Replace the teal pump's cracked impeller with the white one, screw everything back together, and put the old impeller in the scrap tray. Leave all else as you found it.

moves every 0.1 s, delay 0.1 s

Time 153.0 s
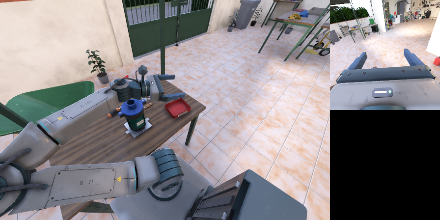C549 R516579352595512528527506404110e419568259 E451549

hold
B499500496
B496500486
B493500470
R501500500 B489500455
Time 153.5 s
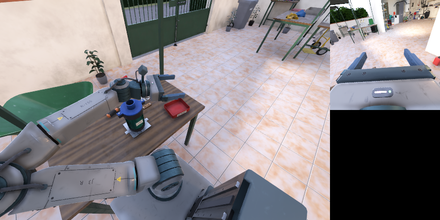C549 R516579352595512528527506404110e419568259 E451549

B486501442
R501500500 B484501433
B482501426
R501500500 B481501423
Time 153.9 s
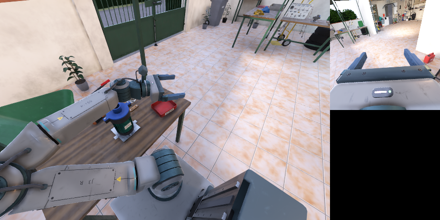C549 R516579352595512528527506404110e419568259 E451549

B481502421
B481502423
B483501429
R500500500 B485501439
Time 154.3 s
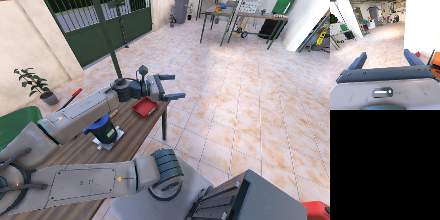C549 R517579352595512527527506404110e418568257 E451549

B488501449
B490501461
B494501476
R499500500 B497500491
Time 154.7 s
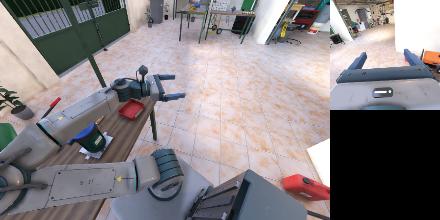C549 R517579352595512528527506404110e418568259 E451549

R498500500
hold
hold
hold
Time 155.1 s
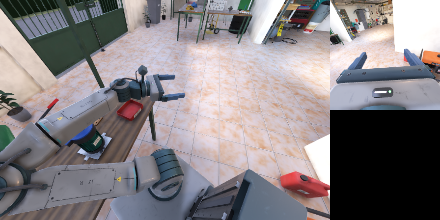C549 R516579352595512528527506404110e419568259 E451549

hold
E503500
E519498
E548494
E583490
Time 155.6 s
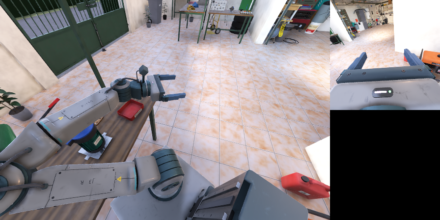C549 R518579352596512526526506403110e419568260 E452549

E614487
E634485
E641484
E632485
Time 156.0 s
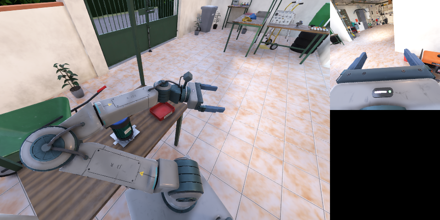C546 R564580335598512487486506401110e437569289 E475546

E609487
E574491
hold
hold
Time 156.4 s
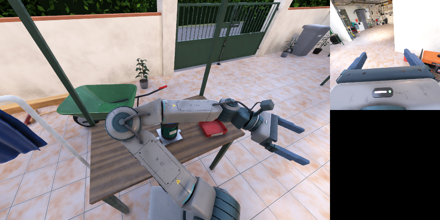C543 R607581291581512442441506419110e473571311 E503543

hold
hold
hold
hold
R499499501500500500460
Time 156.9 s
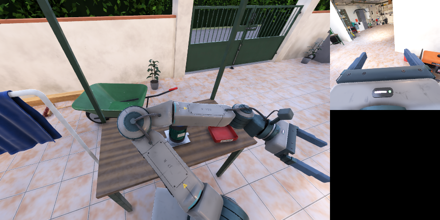C543 R610581285577512437436506423110e478571312 E507542

R492496506500500501460
R483493513500499501460
R470494523500499502485
R458497532501499503500
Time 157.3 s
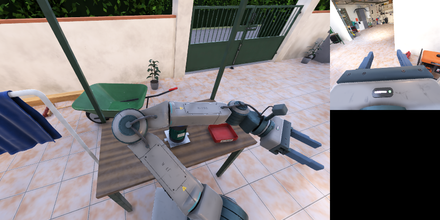C542 R605579288577513438437505423062e475570309 E507542

R450501539501498504500e475508467
R446504542500498504500
R445507543500498505500
R446510543501497506500
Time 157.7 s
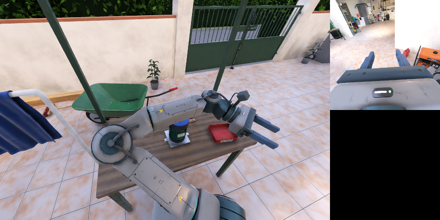C543 R585580304578517440439502421062e465573295 E507542

R446511543501497506500e490506484
R446513544501497506500e493508491
R447514545501496507500e495507495
R448516544501495508500e497504498
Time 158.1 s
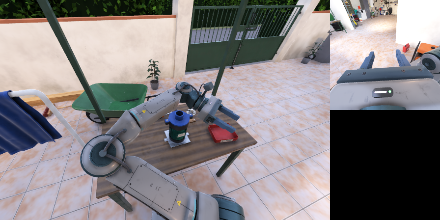C543 R563584322579524444443499418062e461576288 E507542

R448517544501494508500e499503502
R448518545501494509500e500504506
R449519546501493509500e502504509
R450521546501492509500e503504512
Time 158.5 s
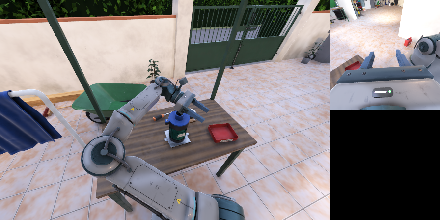C543 R542591341581534451450494413062e460578288 E507542

R450523546501491510500e504505514
R451524546502490510500e504506517
R452525547502489510500e505507519
R452527548502488510500e506509521
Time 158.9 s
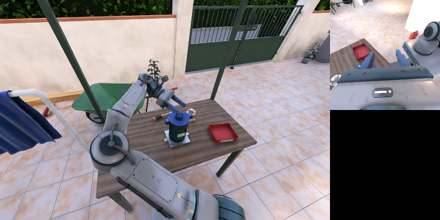C543 R521600359581545463464490407062e461580294 E507542

R453529548502487510500e507510523
R455530548502485510500e507513523
R456532548502484509500e508515524
R458535549502483509500
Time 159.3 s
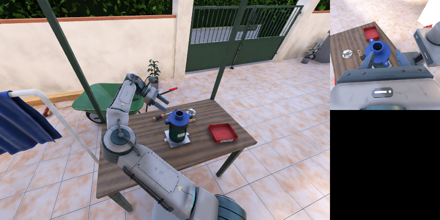C542 R502612379580556480484488402062e463584302 E507542

R460538550503482508500
R463541550503480507500
R466545549504479506500
R470548549504479505500
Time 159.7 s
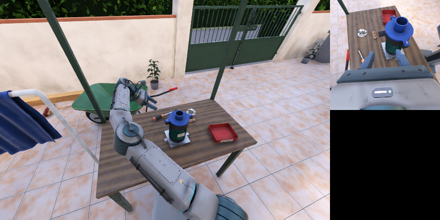C543 R486627398577564502510490401062e468592313 E507542

R477552547505479504500
R485556544505479502500e500532509
R494557537505481501500e495531501
R502553530504484500500e494529497
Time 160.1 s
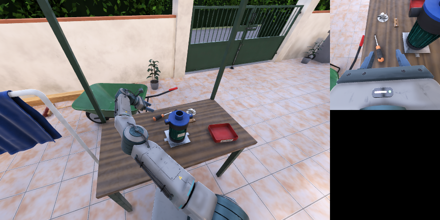C542 R477649416570566527538497408062e470603319 E507542

R506541521503488500500
R507528513502492499500
R505514506
R503505502501499500500
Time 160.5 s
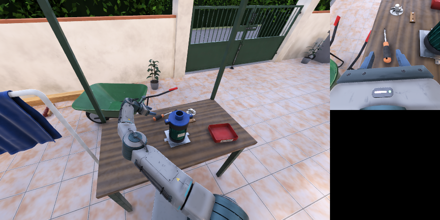C543 R479664423566564539551499414062e468613318 E507542

hold
hold
hold
Re502493502
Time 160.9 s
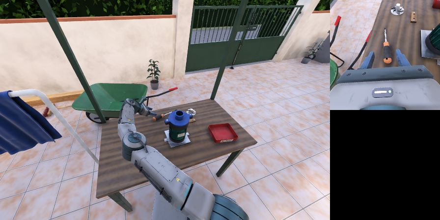C543 R479665424566564540552500414062e468613318 E507542

Re505484506
Re507480507
R500500501e508483507
R501500501e509484508
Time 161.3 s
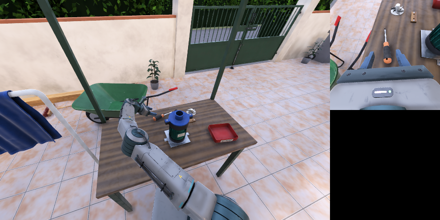C543 R479665424566564539552500414062e469608319 E507542

Re510484508
R501499500e510485507
Re511486507
Re512488509
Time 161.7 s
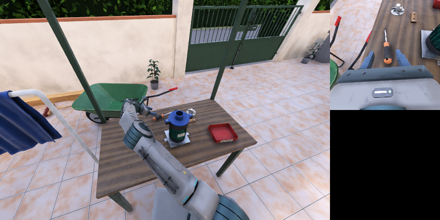C543 R480665424566564540552500415062e473602323 E507542

R501499500500501501500e514488510
Re515489511
Re515491511
Re515493511
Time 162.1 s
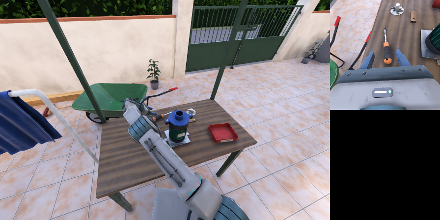C543 R480665424566565539551500414062e478597327 E507542

R501500500e515494511
Re515495511
hold
hold
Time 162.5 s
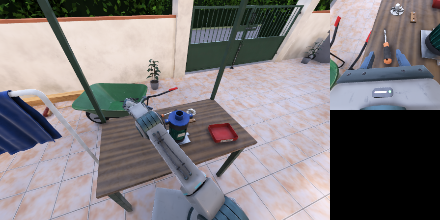C543 R479664424565565539552500414062e485594331 E507542

hold
R502508500500500500495
R504517501
R507527502500499500500
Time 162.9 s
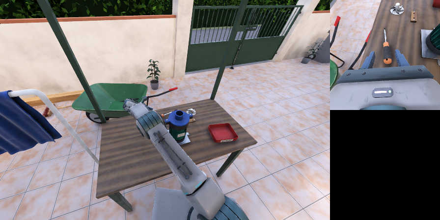C542 R480666424565565539552500414057e485595332 E507542

R508531502
R509532502501498499500
R509530503
R508524503
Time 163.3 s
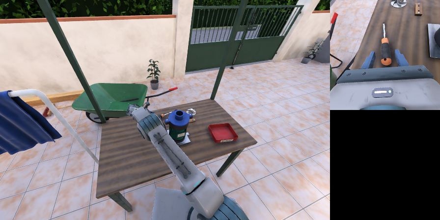C543 R483679425565564541553500415057e485600333 E507542

R507518504
R505514503
R502510501
R500506500
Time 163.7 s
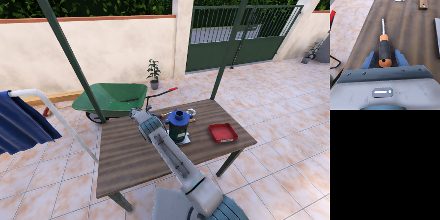C543 R486686426565563541553500415057e486606335 E507542

hold
hold
R500503500499500501460
R500501500500500502460
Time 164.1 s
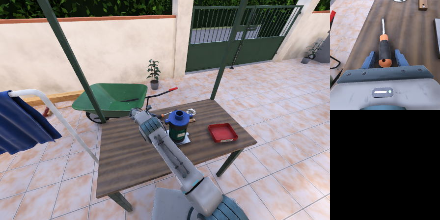C542 R486686426566563541553500415057e486607335 E507542

R500500501500500502460
R500500501500500501490
R500500501500500500490
R500500500501500500490
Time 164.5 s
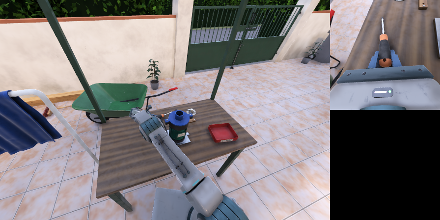C542 R486686426565564541553500415031e486606335 E507542

hold
hold
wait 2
R501491500
R501480500500500501500
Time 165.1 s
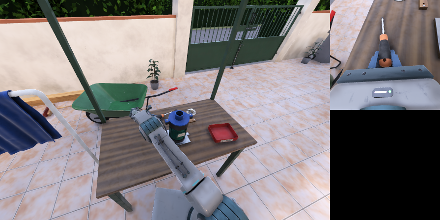C543 R486686426565564541553500415031e486606335 E507542

R501467500502502504500
R501459499504505507500
R503451499507508513500
R506446498509511517500
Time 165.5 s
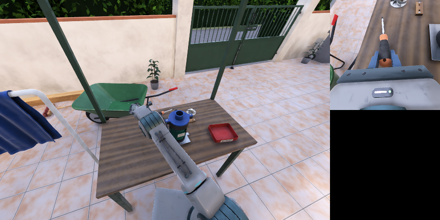C543 R486675426563566541550505414031e487595333 E507542

R508442497510515521500
R508443497511518524500
R509444497511520526500
R510444495510521527500
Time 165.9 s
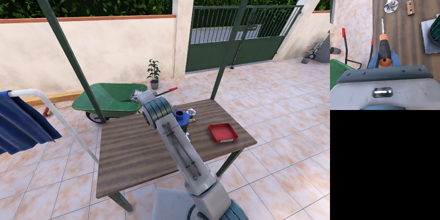C543 R488652425550577540527529408031e496573329 E507542

R511444494508523528500
R511444494507524528500
R512445494506525528500
R513445493504525528500
